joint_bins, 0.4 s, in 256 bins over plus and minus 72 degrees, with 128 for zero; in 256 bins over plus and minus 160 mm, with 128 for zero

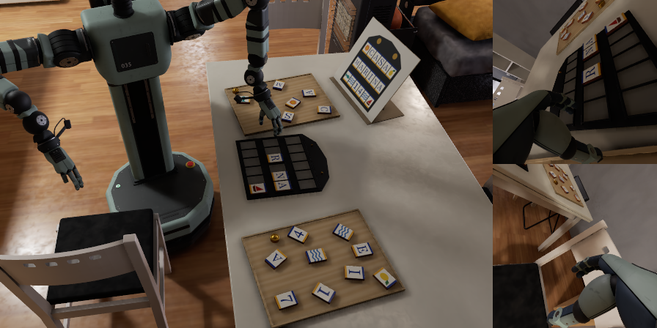R joints 151 78 21 128 43 12 -69, 427 -302 131, 0 0 -100, 94 34 0, 66, tips 13 0 105, 20 79 105, 5 79 105, -8 34 56. L joints 137 34 -28 131 -14 38 -27, 370 401 51, -1 0 -100, -93 -37 1, 67, tips 12 1 105, 20 -79 106, 5 -79 105, -8 -34 55. Torso joints 685. Base. Camera 1476 -164 1170, -63 27 -73, 39 92 0

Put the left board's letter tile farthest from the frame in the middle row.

127 128 128 128 127 128 128 211 128 128 128 128 128 128 128 128 128 128 128 128 145 150 74 119 78 84 52 211 128 128 128 128 128 128 128 128 128 128 128 128 128 128 128 128
